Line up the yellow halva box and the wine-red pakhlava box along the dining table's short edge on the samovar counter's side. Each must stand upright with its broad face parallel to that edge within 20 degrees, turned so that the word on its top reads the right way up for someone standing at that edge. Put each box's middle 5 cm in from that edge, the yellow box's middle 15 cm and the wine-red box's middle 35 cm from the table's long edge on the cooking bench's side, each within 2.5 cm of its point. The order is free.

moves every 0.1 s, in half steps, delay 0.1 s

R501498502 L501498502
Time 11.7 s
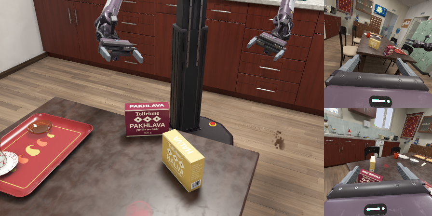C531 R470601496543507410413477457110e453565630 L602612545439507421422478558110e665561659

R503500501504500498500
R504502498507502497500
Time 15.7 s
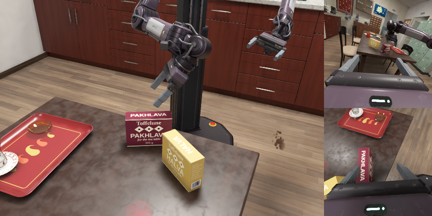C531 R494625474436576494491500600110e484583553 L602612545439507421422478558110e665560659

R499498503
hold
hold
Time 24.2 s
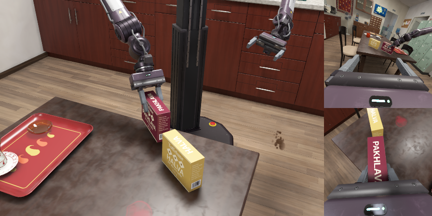C531 R495636470529577443411501455045e436538559 L602612545439507421422478558110e665561659

R503498505498462501500
R503498505500464500500
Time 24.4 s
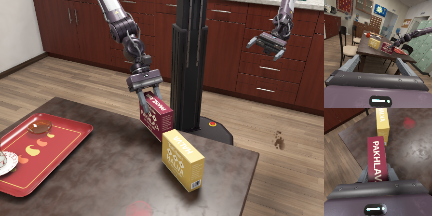C531 R495636470537577448418500442045e436538559 L602612545439507421422478558110e665561659

R503500505500464500500
R502500504500464500500
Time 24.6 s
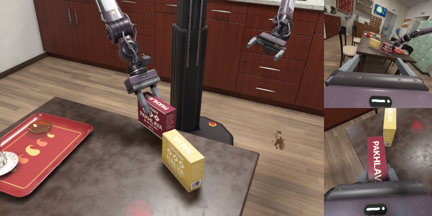C531 R495636471544577453427500432045e437539558 L602612545439507421422478558110e665561659

R503500505500464500500
R503502505498466501500
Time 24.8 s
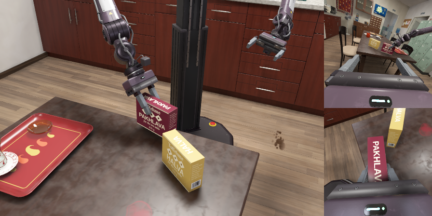C531 R496637471550577460438500422045e438540557 L602612545439507421422478558110e665561659

R503504505498468501500
R505506506500476500500
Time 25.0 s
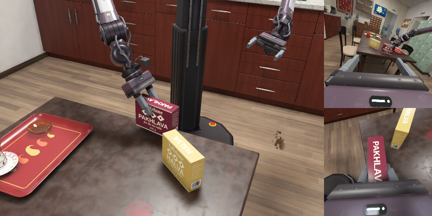C531 R496638471555577467448500414045e440542555 L602612545439507421422478558110e665561659

R506510508499486498500
R505518511499494498500
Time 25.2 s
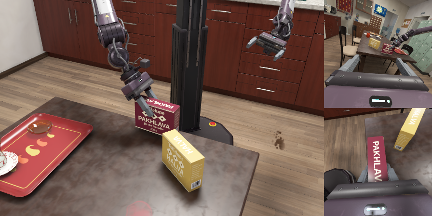C531 R496639472557577472455500410045e441543554 L602612545439507421422478558110e665561659

R503520507500498500535
R503512505
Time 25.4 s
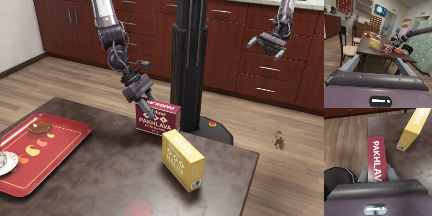C531 R497642473558577473457500410045e442545553 L602612545439507421422478558110e665560659

hold
hold
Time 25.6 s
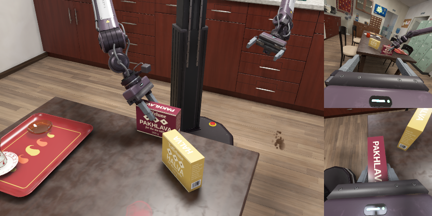C531 R497643473558577473457500410045e442545553 L602612545439507421422478558110e665560659

hold
hold
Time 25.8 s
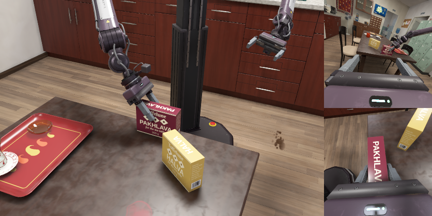C531 R497643473558577473457500410075e442545553 L602612545439507421422478558110e665561659

hold
hold
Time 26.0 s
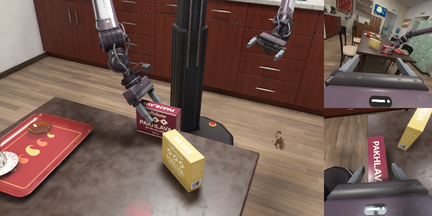C531 R497643473558577473457500410080e442545553 L602612545439507421422478558110e665561659

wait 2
R495486504500500500530
R488470508
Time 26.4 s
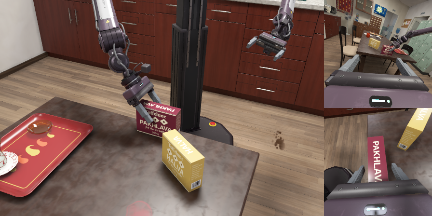C531 R497642473558577473457500410080e441544554 L602612545439507421422478558110e665561659

R481456511
R475444514
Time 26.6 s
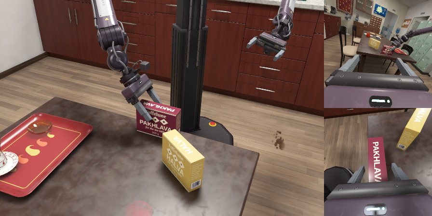C531 R495638473558577473457500410080e439541555 L602612545439507421422478558110e665561659

R472428511
R476418500500502500500
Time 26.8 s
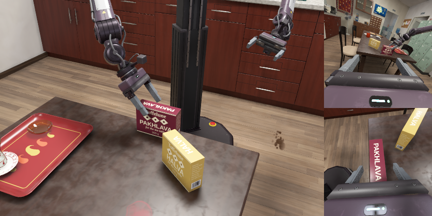C531 R492632475558577473457500410103e436535558 L602612545439507421422478558110e665561659

R498428468500512500500
R523448436501522502500
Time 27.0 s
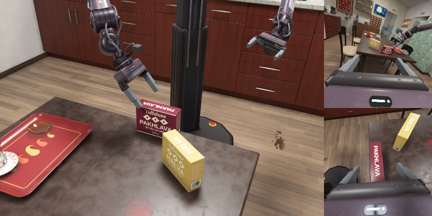C531 R489623474557577471455500411110e435531559 L602612545439507421422478558110e665561659

R538468416501528502500
R544482411501530502500
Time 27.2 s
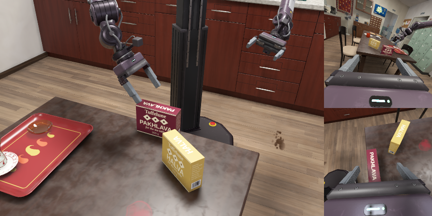C531 R493618465554577466447500415110e438535555 L602612545439507421422478558110e665561659

R548494414499532503500
R546500414498534501500
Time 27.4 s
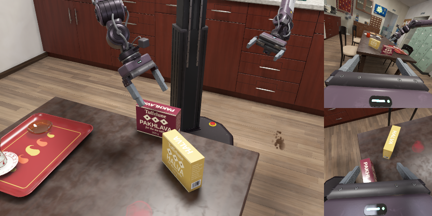C531 R498617455549578461437500422110e443541550 L602612544439507421422478558110e665561659

R545508417497532499500
R543518418495532498500
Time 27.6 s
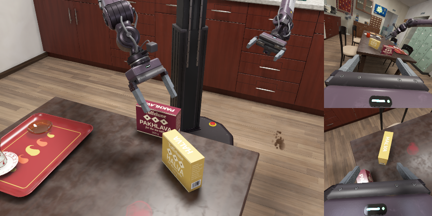C531 R503618445544577454428500431110e449546544 L602612545439507421422478558110e665561659

R540526426495530498500
R533526438496526497500
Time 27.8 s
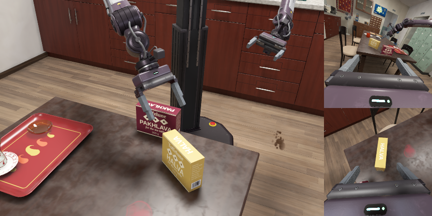C531 R508620436539576448420500440110e457550539 L602612545439507421422478558110e665560659

R524522456496520497500
R514516474496512500500
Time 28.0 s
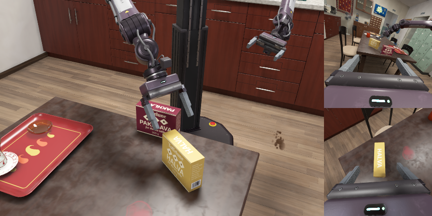C531 R511623429535575445415501447110e462553536 L602612545439507421422478558110e665560659

R506506489496506500500
hold
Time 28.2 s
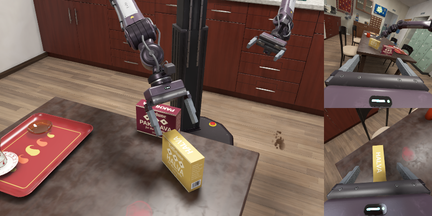C531 R513625427533575442413500450110e464554536 L602612545439507421422478558110e665560659

hold
hold
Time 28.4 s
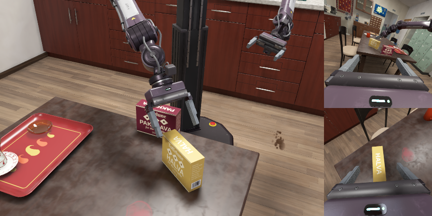C531 R513625427533574442413500451110e464554536 L602612545439507421422478558110e665560659

R502510499
R503524496
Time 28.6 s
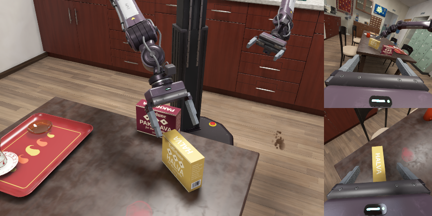C531 R513626426533574442413500451110e465554536 L602612545439507421422478558110e665560659

R504538494
R505548491500500500493
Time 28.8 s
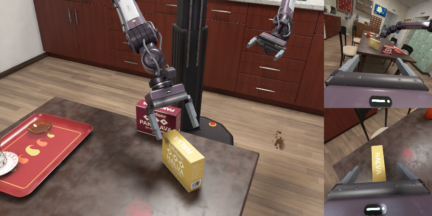C531 R513629426533574442413500450110e468555535 L602612545439507421422478558110e665560659

R506550493
R506542495
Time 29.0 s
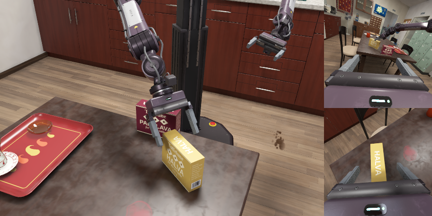C531 R514635424533574442413500450110e472557533 L602612545439507421422478558110e665560659

R503532496
R501522497500500500493
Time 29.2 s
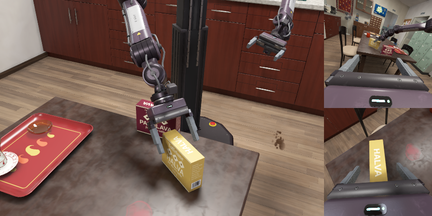C531 R514639424533574442413500450103e476558532 L602612545439507421422478558110e665560659

R503512501
R502502504500500500493
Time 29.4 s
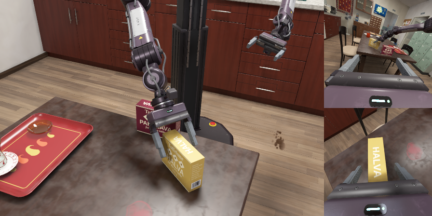C531 R514642423533574442413500450096e479559531 L602612545439507421422478558110e665560659

hold
R497498504500500500493
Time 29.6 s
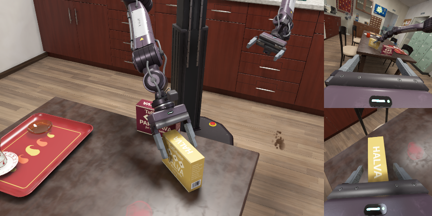C531 R514642423533574442413500450089e478559531 L602612545439507421422478558110e665560659

hold
R502498504500500500493
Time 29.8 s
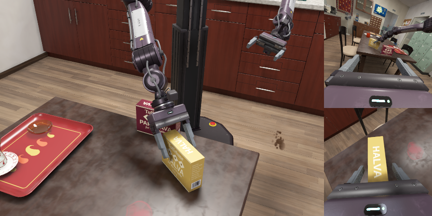C531 R514642423534574442413500450082e479559531 L602612545439507421422478558110e665560659

hold
R499496503500500500493
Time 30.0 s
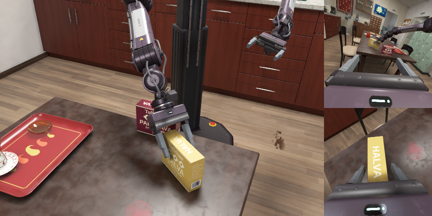C531 R514642423534574442413500450075e479559531 L602612545439507421422478558110e665560659

R499496503
R499498503498500501493
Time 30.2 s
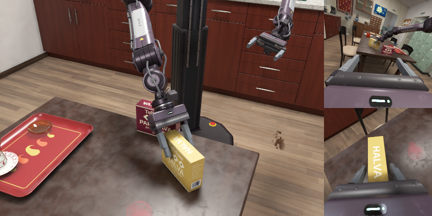C531 R514642423534574442413500450068e479559531 L602612545439507421422478558110e665560659

R500498504
R500498504500500500493
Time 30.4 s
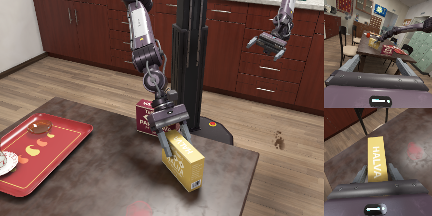C531 R514642423533574442413500450061e478559532 L602612545439507421422478558110e665560659

hold
R501496502500500500493
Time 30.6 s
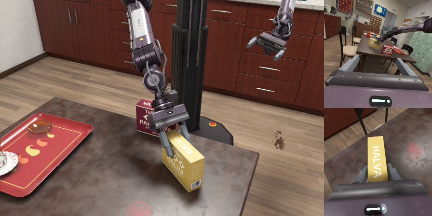C531 R514642423533574442413500450054e478559531 L602612545439507421422478558110e665560659

hold
R500498504500500500493
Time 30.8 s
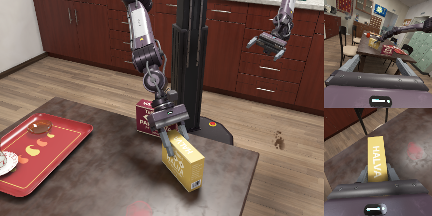C531 R514642423533574442413500450047e479559531 L602612545439507421422478558110e665560659

R500498504
R500496504
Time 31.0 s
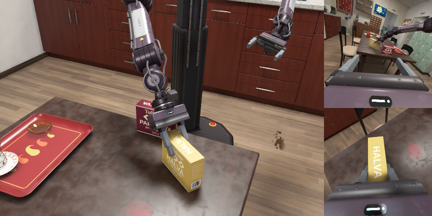C531 R514642423533574442413500450045e479559531 L602612545439507421422478558110e665560659

R500490504
R500480504500500500493
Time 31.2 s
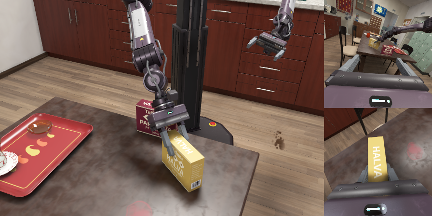C531 R514642423533574442413500450045e478559532 L602612545439507421422478558110e665560659

R501466502499500498504
R500458500
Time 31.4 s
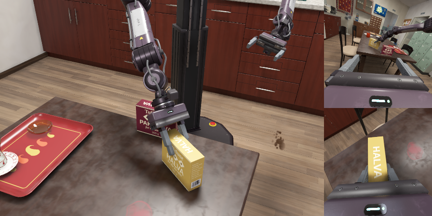C531 R514640423533575442413500450045e476558532 L602612544439507421422478558110e665560659

R499460503
R499470503
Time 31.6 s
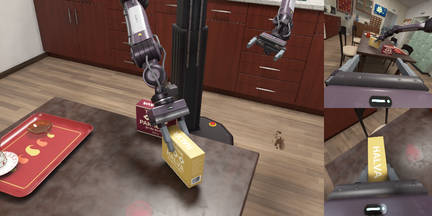C531 R514636423534574442413500450045e473556532 L602612545439507421422478558110e665560659

R502482504
R501490502
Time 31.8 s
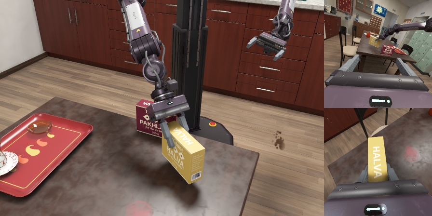C531 R514634423533574442413500450045e472556532 L602612545439507421422478558110e665560659

hold
hold
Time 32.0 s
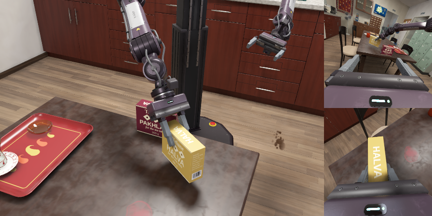C531 R514633423533574442413500450045e472556532 L602612545439507421422478558110e665560659

hold
hold
R509492514498494501500
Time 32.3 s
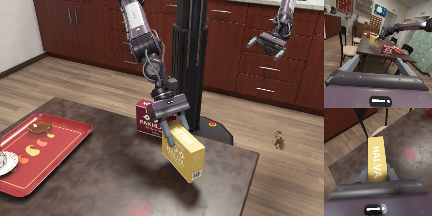C531 R514633423534574442413501450045e472556532 L602612545439507421422478558110e665560659

R520488524498488501500
R533484538500480500500
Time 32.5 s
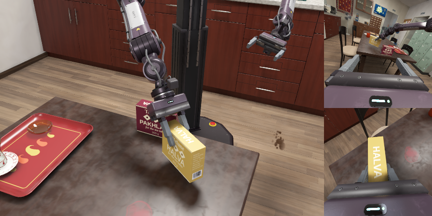C531 R516633424535574443415500448045e470556533 L602612545439507421422478558110e665560659

R543482550499472498500
R555484561499466498500
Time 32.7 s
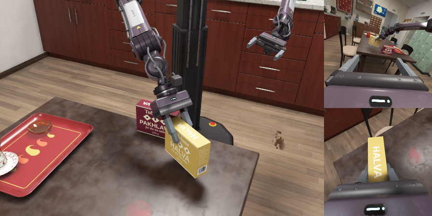C531 R520631429540574446420500440045e467555535 L602612545439507421422478558110e665560659

R560488567500464500500
R560492567500464500500
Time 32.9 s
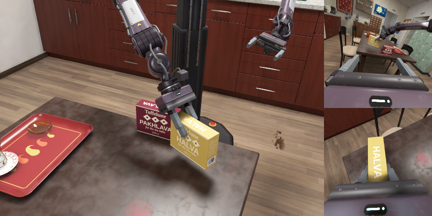C531 R526630436547574452429500430045e465554536 L602612545439507421422478558110e665560659

R559500565500464500500
R554514559500464500500
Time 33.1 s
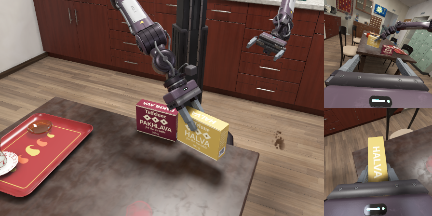C531 R533630443553574459439500421045e465554536 L602612545439507421422478558110e665560659

R548528550499468498500
R530536532499478498500
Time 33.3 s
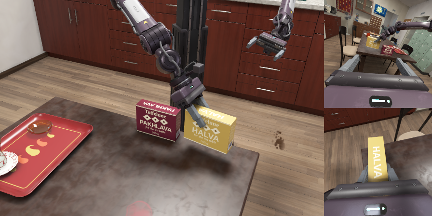C531 R538632449558575467450500413045e466555535 L602612545439507421422478558110e665560659

R512538516500488500500
R503532505
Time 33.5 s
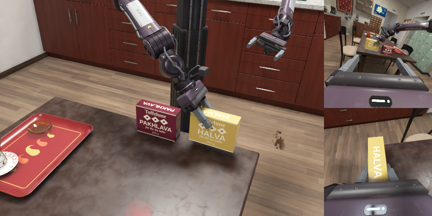C531 R541637451560574471457500410045e469557534 L602612545439507421422478558110e665560659

R500524504498500501535
R500512504
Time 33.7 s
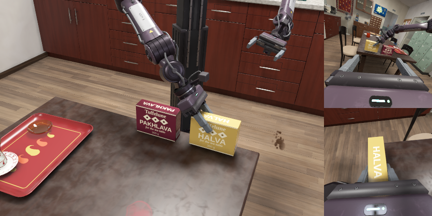C531 R542641451561574472457500409045e471558534 L602612545439507421422478558110e665560659

hold
hold
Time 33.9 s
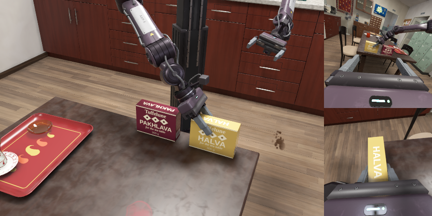C531 R542642452560574471457500410046e471558534 L602612545439507421422478558110e665560659

hold
hold
